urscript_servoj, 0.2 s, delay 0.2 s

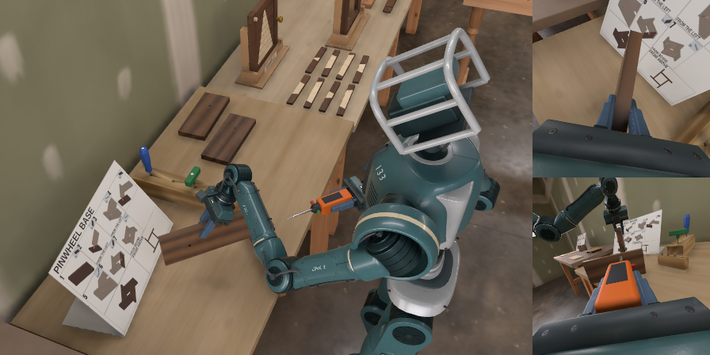R joints -41 4 14 112 -66 58 -110, 282 -169 918, 70 71 0, 71 -70 0, 42. L joints 47 4 -44 79 0 -107 -102, 581 119 990, 41 39 -83, 69 -72 0, 22. Torso joints 495. Base. Camera 22 1015 2240, 26 -65 -71, -93 -36 -2
servoj([-0.7214, 0.0763, 0.2365, 1.9633, -1.1595, 1.0149, -1.9222]) # right
rq_move(158) # right
servoj([0.8287, 0.0661, -0.7760, 1.3720, -0.0049, -1.8616, -1.7864]) # left
rq_move(205) # left
set_torso([0.495])
set_base([0.000, 0.000, 0.0000])

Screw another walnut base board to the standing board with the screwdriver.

servoj([-0.7221, 0.0753, 0.2371, 1.9633, -1.1567, 1.0171, -1.9248]) # right
rq_move(182) # right
servoj([0.7601, 0.0519, -0.8224, 1.2595, -0.0349, -1.7052, -1.7306]) # left
rq_move(255) # left
set_base([0.000, 0.000, -0.0001])
